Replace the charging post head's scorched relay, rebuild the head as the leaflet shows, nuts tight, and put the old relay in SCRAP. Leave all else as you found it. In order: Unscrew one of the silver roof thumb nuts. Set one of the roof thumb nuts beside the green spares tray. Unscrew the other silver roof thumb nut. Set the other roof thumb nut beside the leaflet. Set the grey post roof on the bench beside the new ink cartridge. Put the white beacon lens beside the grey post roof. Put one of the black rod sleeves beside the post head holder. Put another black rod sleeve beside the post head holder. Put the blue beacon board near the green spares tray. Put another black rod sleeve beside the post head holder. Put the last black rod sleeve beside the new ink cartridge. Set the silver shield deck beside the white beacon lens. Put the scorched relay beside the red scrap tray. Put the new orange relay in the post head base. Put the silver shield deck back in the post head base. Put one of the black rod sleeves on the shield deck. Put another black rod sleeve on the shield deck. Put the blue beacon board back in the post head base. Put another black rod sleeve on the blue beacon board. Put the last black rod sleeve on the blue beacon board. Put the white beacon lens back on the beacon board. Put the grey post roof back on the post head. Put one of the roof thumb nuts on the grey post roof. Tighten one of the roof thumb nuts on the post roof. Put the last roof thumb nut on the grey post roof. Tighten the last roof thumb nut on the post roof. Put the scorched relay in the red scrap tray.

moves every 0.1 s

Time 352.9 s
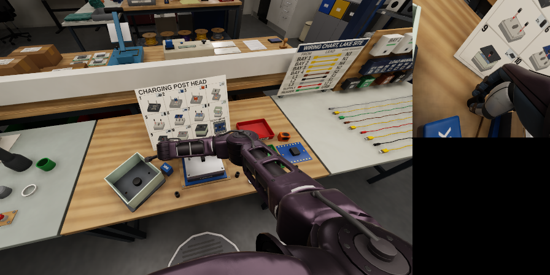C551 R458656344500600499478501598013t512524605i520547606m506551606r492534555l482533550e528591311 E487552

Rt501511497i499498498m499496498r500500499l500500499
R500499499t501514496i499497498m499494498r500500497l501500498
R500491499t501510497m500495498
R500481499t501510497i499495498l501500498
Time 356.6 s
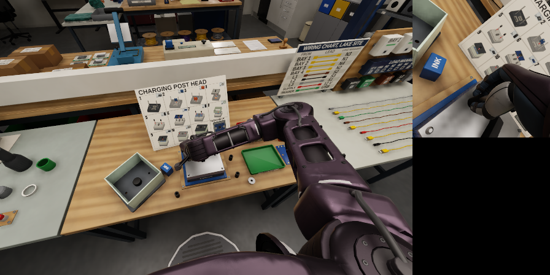C551 R481639332503600502446500584010t512526604i519547605m505550605r492536547l482535543e556572317 E487552

Rt501515495i499494497
hold
Rt501511497i500496499m500495498
Rt500504499i500499500m500498499
R499501500t500499500i500501500m500501500
Rt500497500i500503500m500503500
R499498499t500495500i500505500m500505500
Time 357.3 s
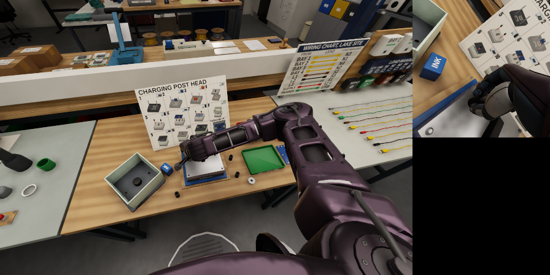C551 R481640332504600502446500584014t512524604i520549605m505552605r492536547l482535543e556572317 E487552

R500484499t500488500i500516500m500513500r500499503l500500502
R500467499t501491500i500514500m500510500l500499502
R499455499t501495500r500498506l500498505e505468505
R500449499r500499503l500499503
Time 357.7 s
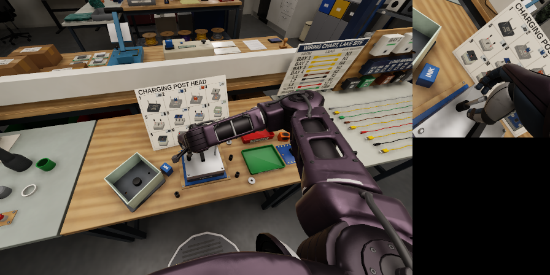C551 R481624332503600502446500584036t513515604i520563605m505563605r492534551l482533546e558564318 E487552

R508449501
R519456503r500500502l500500501
R534473506499500501500l500500501
R546492508e548493480
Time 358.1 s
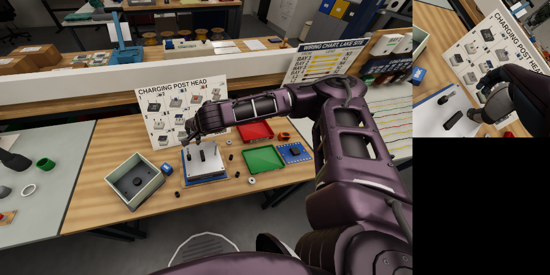C551 R493610335502600502446500584035t513515604i520563605m505563605r492534553l481533548e569553316 E487552

R551507509r500500502l501500501e549501475
R550516509l501500501e544505473
R547524509499500500500r500500502l501500501e540509472
R543528509499500501500l500500501e532509474
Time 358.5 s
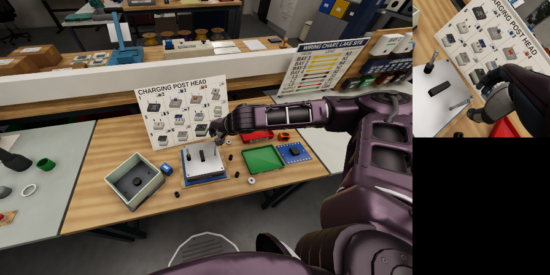C551 R511616338502600501446500584035t513515604i520563605m505563605r492534555l482533549e587555305 E487552

R540534508l500500501
R535538506
R528544505500500501500
R521548504
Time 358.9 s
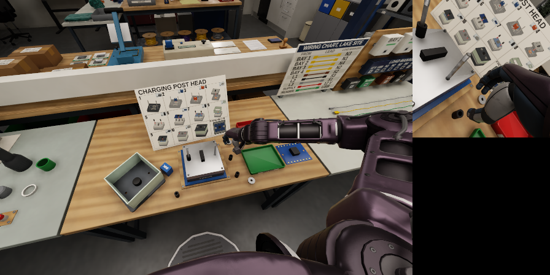C551 R526633342500600500446500584035t513515604i520563605m505563605r492534556l482533550e595561297 E487552

R512545502
R504537500
R500521499
hold
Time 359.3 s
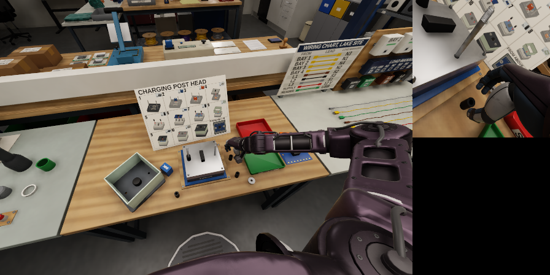C551 R530648342500600500446500584035t513515604i520563605m505563605r492534556l482533550e594568297 E487552

R499500499
hold
R499501500t500505500i500496500m500496500
R499507500
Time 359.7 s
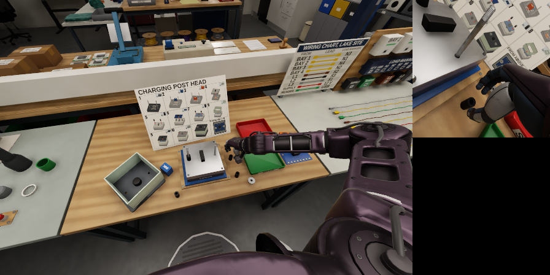C551 R530649342500600500446500584032t513517604i520562605m505561605r492534556l482533550e594569297 E487552

R499514500t500505500m500496500
R499516500t500504500i500496500m500496500
R499513500t500504500m500496500
R499508499t500504500i500496500m500496500
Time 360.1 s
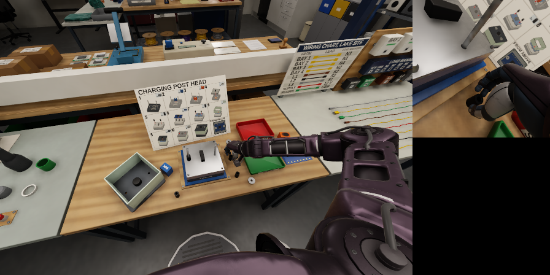C551 R530655343500600500446500584022t513522604i520557605m505556605r492534556l482533550e592573297 E487552

R499504500500500500500t500504500i500496500m500496500
Rt500504500m500496500
Rt500504500i500496500m500496500
Rt500504500i500496500m500495500
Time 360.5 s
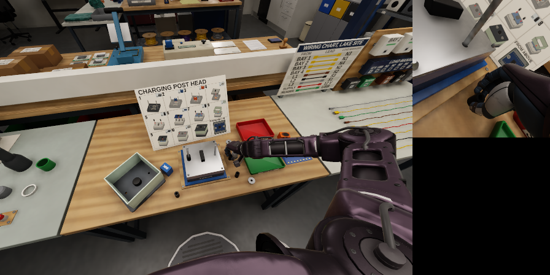C551 R530656343500600500446500584015t513526605i520554605m505552605r492534556l482533550e591573298 E487552

Rt499505500m500495500
Rt499500500i500496500m500501500
R500498499t500503499i500499500m500499499
R500490499t501509497i500498499m500496498r500500499l500500499e502491501
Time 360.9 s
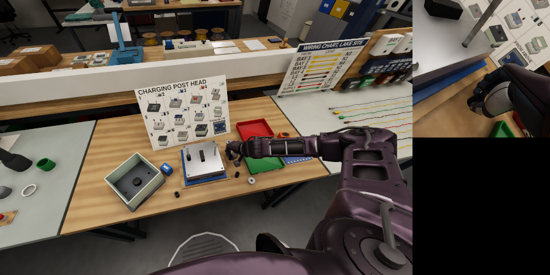C551 R530655343500600500446500584013t513526605i520551605m505552606r492534556l482533550e592573297 E487552

R498479499t502515495i499496498m500492497r500500497l500500498
R495466499t501512497m500494498l501500498
R492455498t501510497l501500498
R487449497t500510497m500494498r500500498l501501498
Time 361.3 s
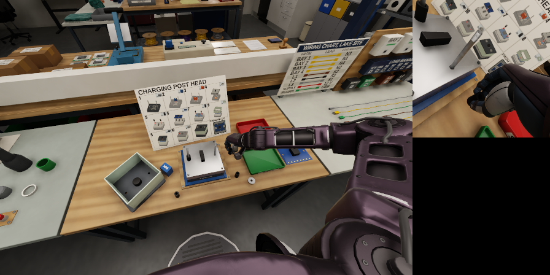C551 R528639342500600500446500584010t514528604i520551605m505551605r492534553l483533547e594565297 E487552

R483448495t500512496i499494498m500493497r500500498l500500498
R479448495t500513495r500500498l500500498e498477505
R476449495t501514495i499493498m500492496r500500498l500500498e493476509
R472452494r500500498
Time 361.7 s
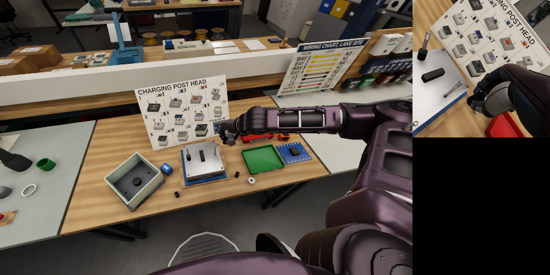C551 R519617340500600500446500584010t514529604i520551605m505551605r492534550l482534545e594556299 E487552

R469460493r500500498l500501498
R475488494r500501498
R484514497
R493517499t500511496i499495498m499493497l500501499
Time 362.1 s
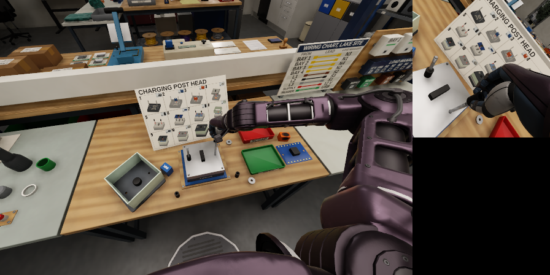C551 R510614338500600500446500584010t514529604i520551605m505550605r492534548l482534543e588553305 E487552

Rt500509497m499494497r500501499
hold
Ri499496499m500495498
Rr499501499
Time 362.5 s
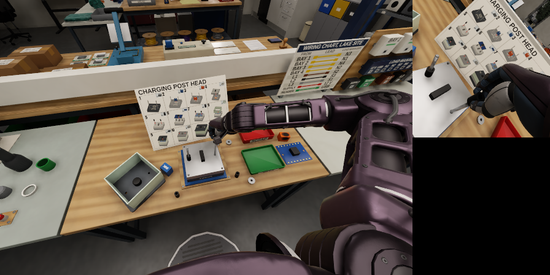C551 R510615338500600500446500584010t514528604i520551605m505550605r492535548l482535543e587554305 E487552

R500501498501500500500
R501503498502500500500
R501504498
R500506498
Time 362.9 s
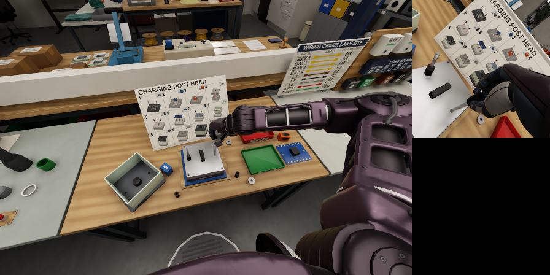C551 R510616338500600502446498584010t514528604i520551605m505550605r491536547l482535543e587555304 E487552

R499508499
R499510499
R499516499
R500523499e498510501
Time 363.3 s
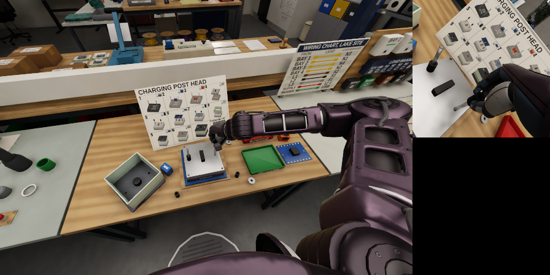C551 R510623338500600502446499584010t514528604i520551605m505550605r491536547l482535543e587558305 E487552

R499526500e496511502
R499526500e497513501
R499527499e498515500
R500525498e496515500
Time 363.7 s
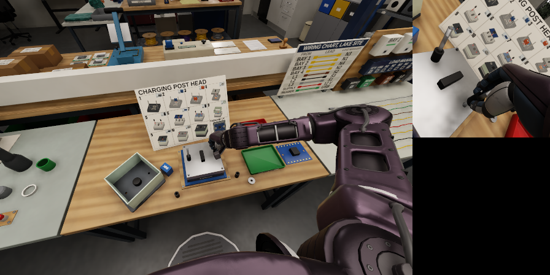C551 R511633338500600502446499584010t514528604i520551605m505550605r491536547l482535543e585564305 E487552

R499520498e497512500
R499514499e498508500
hold
R499501499t499510497
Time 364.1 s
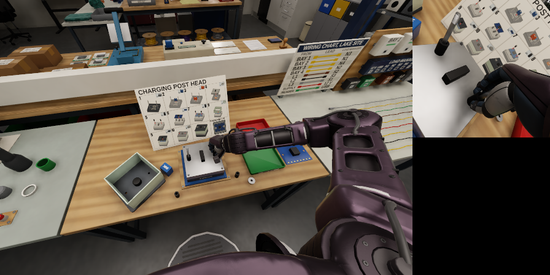C551 R510639338500600502446498584010t514528604i520551605m505550605r491536547l482535543e584567306 E487552

hold
hold
R500501500t499508498m500496498
Rt500503499i500499499m500499499
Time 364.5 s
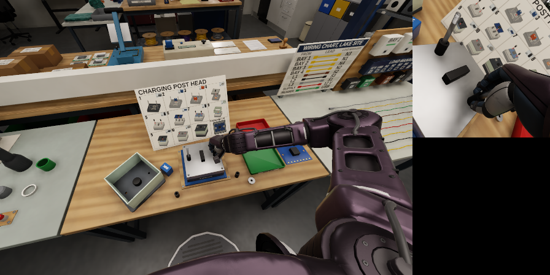C551 R510639338500600502446498584010t513528604i520551605m505550605r491536547l482535543e584567306 E487552

Rt500499500i500501500m500501500
R499497499t500497500i500504500m500503500
R499484499t500495500i500505500m500505500
R500468500t500483500i501518500m500518500r500499504l500499503
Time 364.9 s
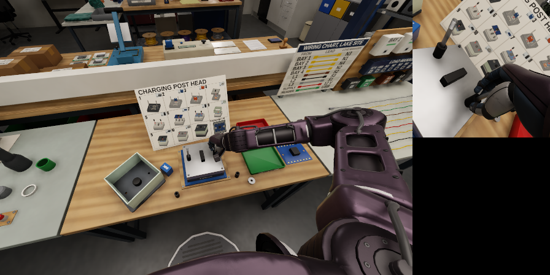C551 R511635338500600502446498584018t513524604i520555605m505554605r491536547l482535543e584566305 E487552

R504456500500501500500t500479500i500520500m500523500r500499503
R511454500500502500500m500517500r500498506l501498505e515472491
R529468503500503500500r500500503l500500503
R546486506500504500500r500500503
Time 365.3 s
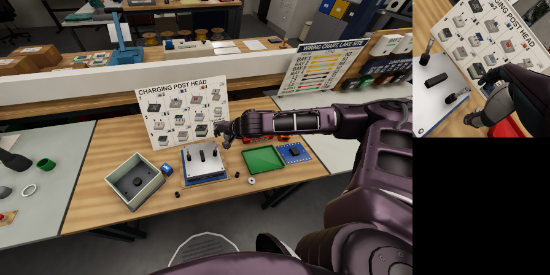C551 R520619339500600502449498586056t513505604i520574605m505574605r491534553l482534548e592556301 E487552

R554499507499505500500r500500502l500500501
R555505507499505500500l500500501
R553509507500505500500
R553512507500505499500r500500501l500500501
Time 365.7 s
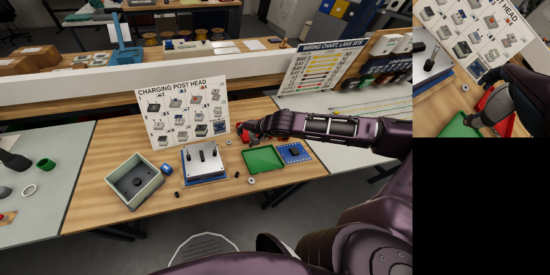C551 R543622343499600501456498590057t513504604i520574605m505574605r491534554l481534549e604556286 E487552

R553514507500505499500r500500501
R553515507500505500500
R552516506500506500500
R553516507500506499500
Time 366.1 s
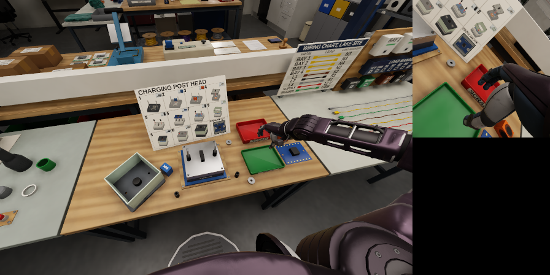C551 R566629346499600501463499593057t513504604i520574605m505574605r491534555l481534549e610557275 E487552

R552517507500505499500
R552519507500505500500
R551520507500505500500
R550521507500505499500
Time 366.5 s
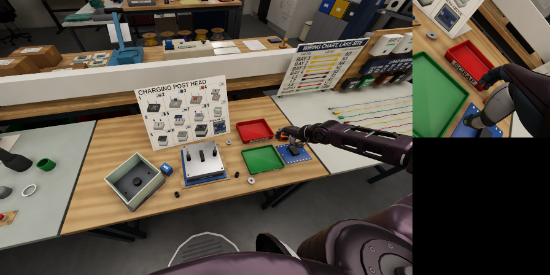C551 R589637349499600501470499595057t513504604i520574605m505574605r491534555l481534549e611558272 E487552

R549523506499505499500
R547524506500505499500
R540525506501505499500
R528524504500504499500
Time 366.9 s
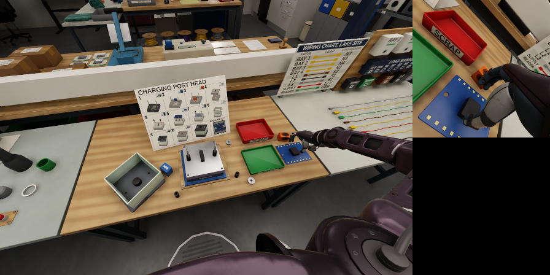C551 R608648352500600500477500597057t513504604i520574605m505574605r491534555l481534549e608562277 E487552

R514515501500502500500
R503504500
hold
hold
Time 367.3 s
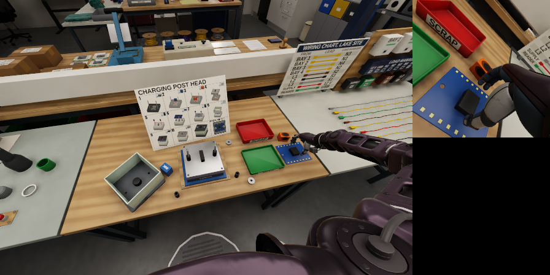C551 R610651352500600500478500598057t513504604i520574605m505574605r491534555l481534549e607566279 E487552

hold
hold
R498499500
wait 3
R498507500t500506500i500493500m501495500l501499501
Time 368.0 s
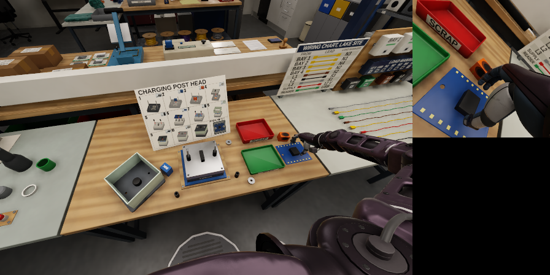C551 R610651352500600500478500598057t513504604i520574605m505574605r491534555l481534549e607566279 E487552

R498514501
R499516501500500499500m500495500
R499513500t500505500i500495500m500495500
R498508499t500505500i500495500m500495500
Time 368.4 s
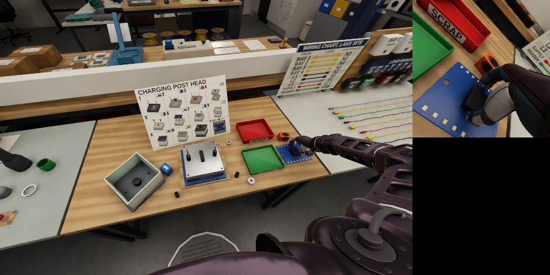C551 R610657353500600500478500598043t513511604i520566605m505568605r491534555l482533550e605570281 E487552

R499503499m500495500
Rt499504500i500496500m500495500
Rt499499500i500499500m500495500
Ri500501500m500495500
Rt500506499i499498500m500498499
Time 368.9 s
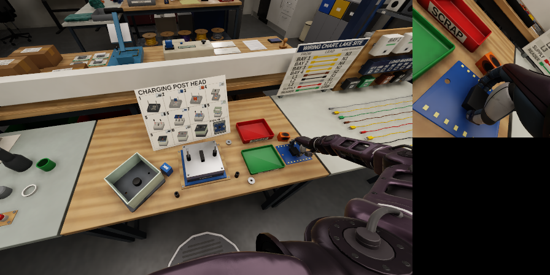C551 R610658353500600500478500598039t513511605i520563605m505562606r491534555l482533550e605571281 E487552

Rt501514498i499495499m500497498r500500498l500500498
R498498499t502520497i499492499m500495498
R498490500t501517497m500493498r500500497l501500498
R497479500t501517497i499491499m499491498l501501498
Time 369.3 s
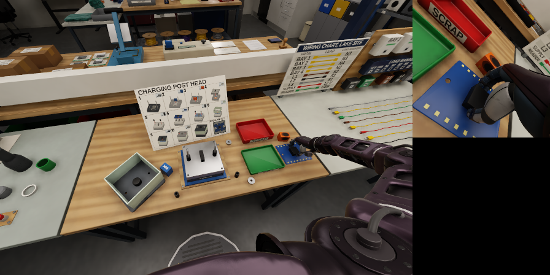C551 R610658352500600500478500598036t513515604i520563605m506563605r491534554l482533548e605570280 E487552

R490467498t501516497r500500498
R479461496r500500498l500500498
R467464494r500500498l500500498
R459472493
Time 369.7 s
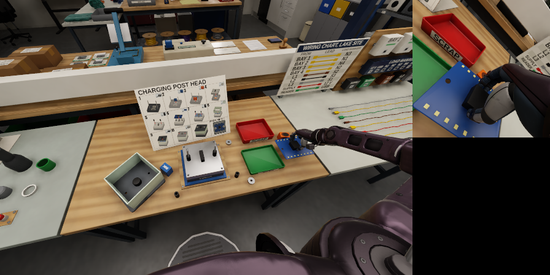C551 R602643351501600500478500598035t513515604i519562605m505562605r491534551l482533546e609559275 E487552

R454476493r500500498l500500498
R450477493
R448478493
R447480492r500501498l500501499
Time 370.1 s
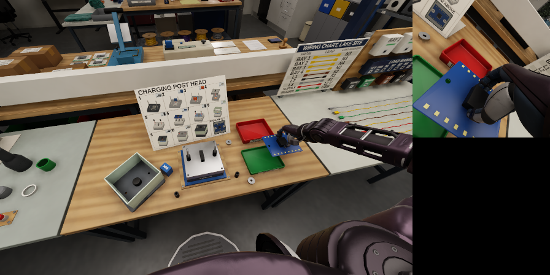C551 R582633348501600500478500598035t513515604i519562605m505562605r492534549l482533544e611557272 E487552

R447482492
R447483493
R446484492
R446486492
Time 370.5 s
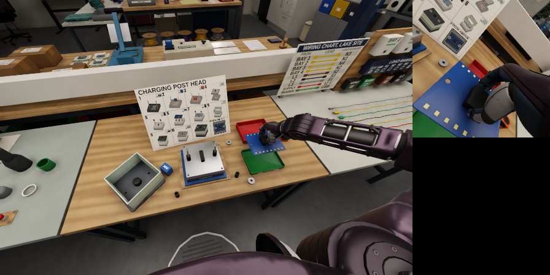C551 R559625345501600500478500598035t513515604i519562605m505562605r492535548l482534543e609557277 E487552

R445486492
R446487492
R445488492
R446488492
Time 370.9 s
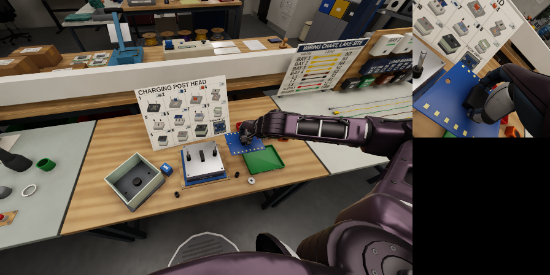C551 R536620342501600500478500598035t513515604i519562605m505562605r492535548l482534543e601558291 E487552

R444489492e467498538
R445490492e463497537
R445492491e457496536
R444494491e452490535
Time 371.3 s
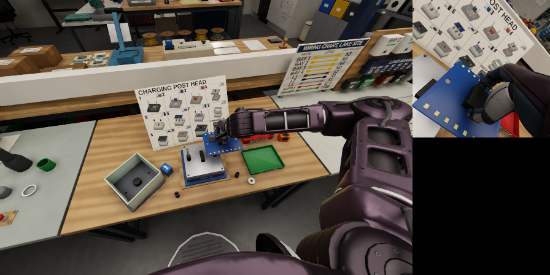C551 R513616338501600500478500598035t513515604i519562605m505562605r492535548l482534543e584558307 E487552

R450499492e451484530
R460505493
R475506495
hold
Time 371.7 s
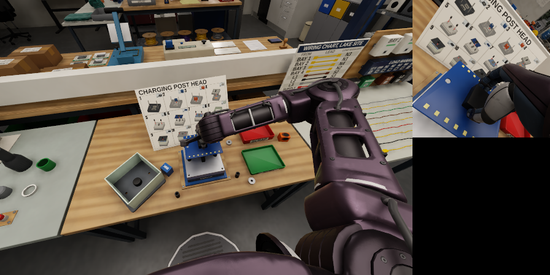C551 R496617336501600500478500598035t513515604i519562605m505562605r492535548l482534543e567555316 E487552

hold
hold
hold
hold
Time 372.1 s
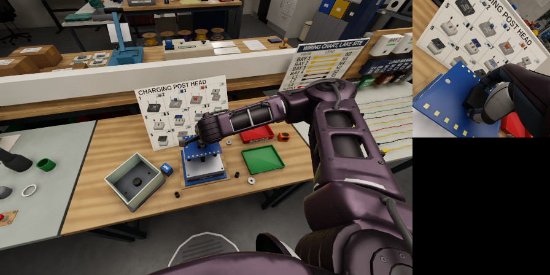C551 R496617336500600500478500598035t513515604i519562605m505562605r492535548l482534543e567555316 E487552

hold
R500500498
Rt500516497i500491498r500501499l500501499
R499499499500501500500
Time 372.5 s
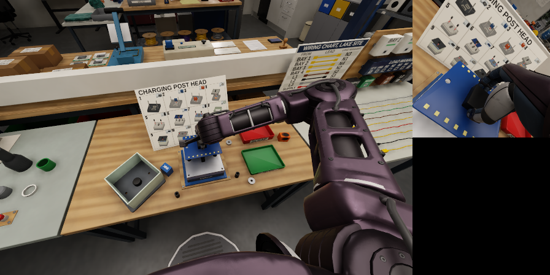C551 R496618335500600500478500598035t513515604i520562605m505562605r492535547l482535543e567555316 E487552

R499499499
R499499499500500500500
hold
R500500499500499501500
R500501499500499502500
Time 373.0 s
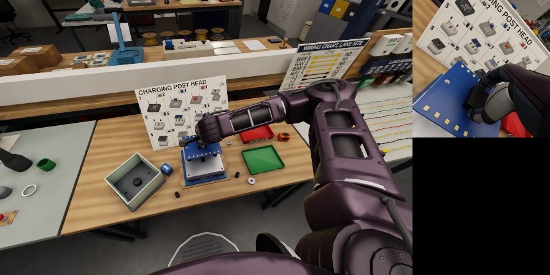C551 R496618335500600500478500598035t512514604i520562605m505562605r492536547l481535542e567556316 E487552

R500503499
R499505499
R499506499
R499505499
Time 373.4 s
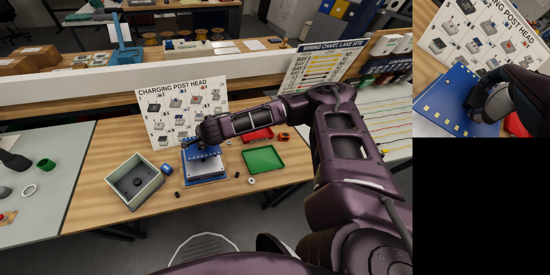C551 R496620336498600500478500598035t512514605i520562605m505562605r492536547l481535542e568557316 E487552

R499503499
Re492474503
hold
hold
